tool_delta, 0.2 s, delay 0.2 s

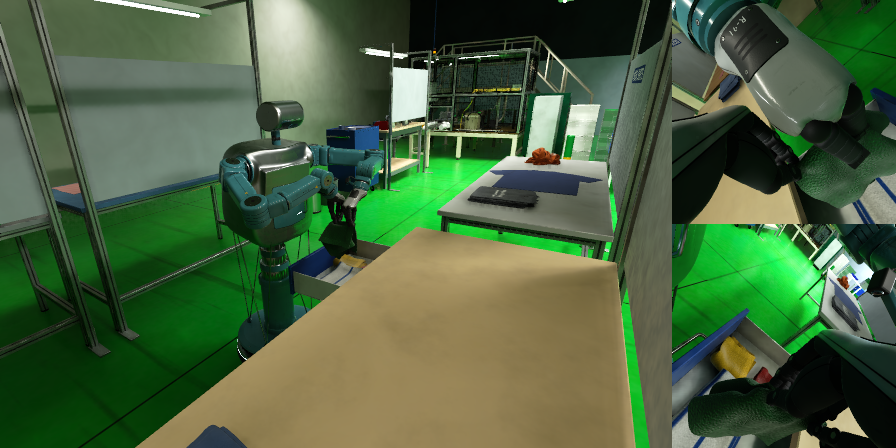R -10 489 1404, 0 100 0, 60 0 80, 2, tips 15 34 124, 21 50 125, 8 51 125. L 44 489 1352, 0 100 0, 51 0 86, 0, tips 16 -34 124, 21 -48 125, 4 -45 124. Base. Camera 1435, -1 34 94, 100 3 0

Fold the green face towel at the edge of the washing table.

R493500478500500500498t506539481i497475486m496488493 L493499478500500500500t505462481i496526485m501511493 B500500500
